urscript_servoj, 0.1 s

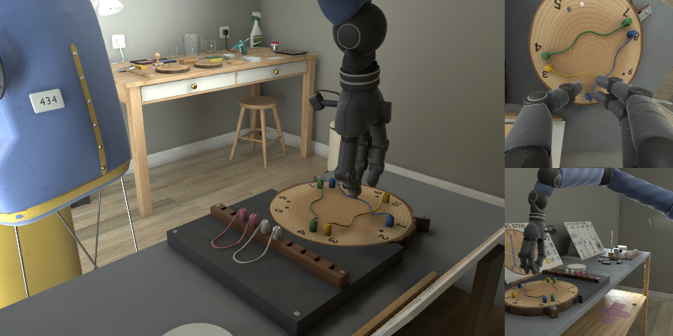R joints 118 19 -112 95 -63 26 89, 798 53 81, 4 20 -98, 14 97 20, 19, tips 0 -22 177, 15 20 178, -15 19 178. Torso joints 482. Camera 958 -666 397, -43 82 -38, 89 46 -1
servoj([2.0673, 0.3257, -1.9503, 1.6631, -1.0977, 0.4494, 1.5459])
rq_move(224)
set_thumb([0.000, -0.022, 0.177])
set_index([0.015, 0.020, 0.178])
set_middle([-0.015, 0.019, 0.178])
set_torso([0.482])

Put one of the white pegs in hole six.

servoj([2.1061, 0.3878, -1.9758, 1.7531, -1.1374, 0.4590, 1.5431])
set_thumb([0.000, -0.022, 0.176])
